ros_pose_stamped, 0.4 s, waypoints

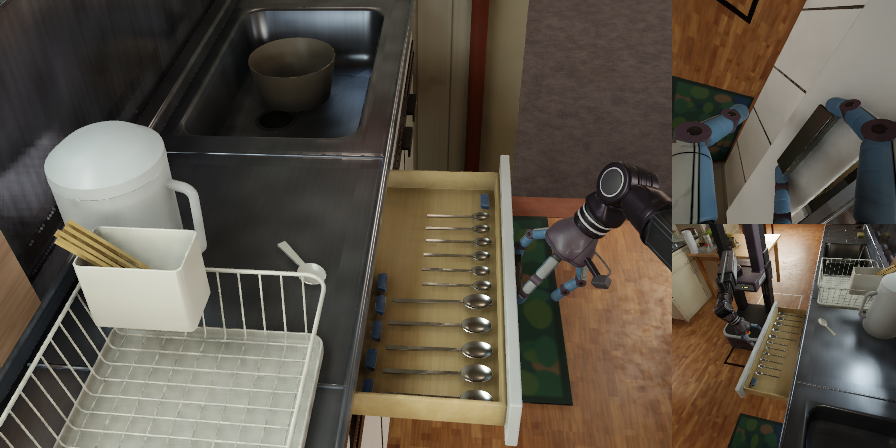R 598 371 17, 0 51 -86, 0 86 51, 101, tips 0 -53 148, 56 27 147, -54 27 147. Camera -436 511 973, 77 15 -62, 14 -99 -7
pose: {position: {x: 0.5982, y: 0.3707, z: 0.0173}, orientation: {x: 0.001, y: 0.964, z: 0.265, w: 0.001}}
gripper: {position: 0.1015}
thumb: {thumb_x: 0.0000, thumb_y: -0.0535, thumb_z: 0.1483}
index: {index_x: 0.0557, index_y: 0.0270, index_z: 0.1465}
middle: {middle_x: -0.0544, middle_y: 0.0272, middle_z: 0.1467}

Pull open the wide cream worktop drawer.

pose: {position: {x: 0.5986, y: 0.3593, z: 0.0167}, orientation: {x: 0.001, y: 0.965, z: 0.264, w: -0.001}}
gripper: {position: 0.1252}
thumb: {thumb_x: 0.0000, thumb_y: -0.0696, thumb_z: 0.1467}
index: {index_x: 0.0615, index_y: 0.0358, index_z: 0.1464}
middle: {middle_x: -0.0617, middle_y: 0.0362, middle_z: 0.1466}
